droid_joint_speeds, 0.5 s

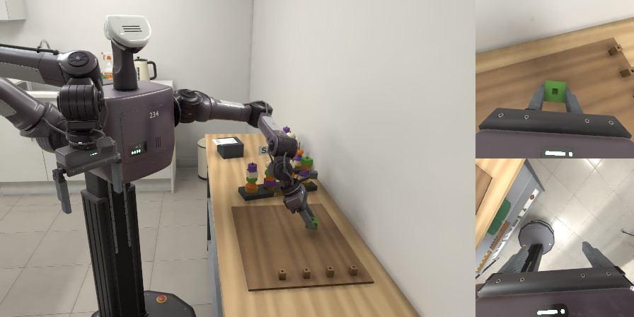R joints 10 137 19 129 -74 53 141, 332 -295 317, 0 0 -100, 0 -100 0, 110. L joints 70 62 -79 105 -65 -42 -35, 568 325 58, 53 22 -82, 39 -92 0, 37. Torso joints 728. Base. Camera 993 -640 702, -57 73 -38, 78 62 3

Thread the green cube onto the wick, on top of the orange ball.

[-0.01, 0.00, 0.00, -0.01, 0.00, 0.00, 0.00, 0.00, 0.09, 0.56, 0.18, 0.25, -0.15, 0.27, -0.07, 1.00, 0.000, 0.000, 0.000, 0.000]
